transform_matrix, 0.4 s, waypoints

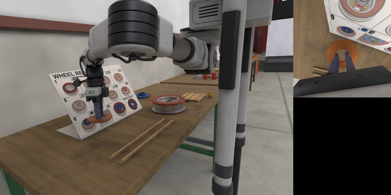R 577 203 91, 1 2 -100, 54 -84 -1, 19. Base. Camera 37 624 324, 56 -79 -25, -82 -56 -7
matrix: 0.845 0.535 0.011 0.577 0.535 -0.845 0.020 0.203 0.020 -0.011 -1.000 0.091; gripper: 0.019
base: 0.000 0.000 0.000

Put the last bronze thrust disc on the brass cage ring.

matrix: 0.845 0.535 0.014 0.585 0.535 -0.845 0.010 0.096 0.017 -0.001 -1.000 0.092; gripper: 0.022
